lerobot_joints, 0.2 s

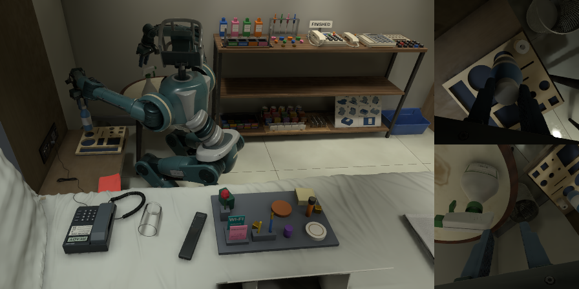R joints 135 46 -97 114 111 -94 67, 399 -169 823, 32 0 -95, 0 100 0, 35. L joints 103 11 -115 49 113 -76 21, 632 114 612, 10 -2 -99, -22 -98 0, 29. Torso joints 17. Base. Camera -753 1239 1547, 34 -73 -59, -89 -45 4
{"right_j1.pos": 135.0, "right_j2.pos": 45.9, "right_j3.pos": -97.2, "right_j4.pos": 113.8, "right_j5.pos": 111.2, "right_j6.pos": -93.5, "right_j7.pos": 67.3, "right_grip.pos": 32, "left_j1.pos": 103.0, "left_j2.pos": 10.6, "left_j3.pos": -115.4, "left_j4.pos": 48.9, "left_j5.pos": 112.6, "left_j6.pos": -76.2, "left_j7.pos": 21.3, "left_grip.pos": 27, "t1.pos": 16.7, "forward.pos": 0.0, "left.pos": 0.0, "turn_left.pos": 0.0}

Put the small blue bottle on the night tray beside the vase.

{"right_j1.pos": 135.0, "right_j2.pos": 45.9, "right_j3.pos": -97.2, "right_j4.pos": 113.8, "right_j5.pos": 111.2, "right_j6.pos": -93.5, "right_j7.pos": 67.3, "right_grip.pos": 32, "left_j1.pos": 100.5, "left_j2.pos": 10.3, "left_j3.pos": -115.6, "left_j4.pos": 48.2, "left_j5.pos": 111.0, "left_j6.pos": -74.3, "left_j7.pos": 21.2, "left_grip.pos": 22, "t1.pos": 16.8, "forward.pos": 0.0, "left.pos": 0.0, "turn_left.pos": 0.0}
